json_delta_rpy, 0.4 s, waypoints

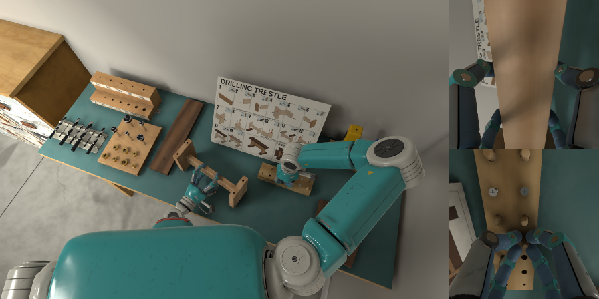R 358 -350 49, -1 -1 -100, -35 94 0, 12, tips 0 -13 123, 13 0 123, 0 13 123, -13 0 123. L 389 -65 77, 78 -63 -1, -44 -54 -72, 79, tips 0 48 123, 45 0 122, 0 -45 122, -48 0 122. Base. Camera 28 -166 1025, 44 4 -90, -4 -100 -7

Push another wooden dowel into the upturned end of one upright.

{"right": {"position": {"x": -0.1, "y": -0.1, "z": 0.1}, "grip": 0.00, "thumb": {"thumb_x": 0.0, "thumb_y": 4.8, "thumb_z": 0.0}, "index": {"index_x": -7.1, "index_y": 0.0, "index_z": 0.0}, "middle": {"middle_x": 0.0, "middle_y": -6.6, "middle_z": 0.0}, "ring": {"ring_x": 6.1, "ring_y": 0.0, "ring_z": 0.0}}, "left": {"position": {"x": -0.2, "y": 0.0, "z": 0.8}, "rotation": {"roll": 0.0, "pitch": -0.1, "yaw": 0.0}, "grip": 0.51, "thumb": {"thumb_x": 0.0, "thumb_y": -40.1, "thumb_z": -13.0}, "index": {"index_x": -58.8, "index_y": -8.0, "index_z": -39.0}, "middle": {"middle_x": 7.0, "middle_y": 59.8, "middle_z": -38.0}, "ring": {"ring_x": 53.1, "ring_y": -5.0, "ring_z": -25.9}}}
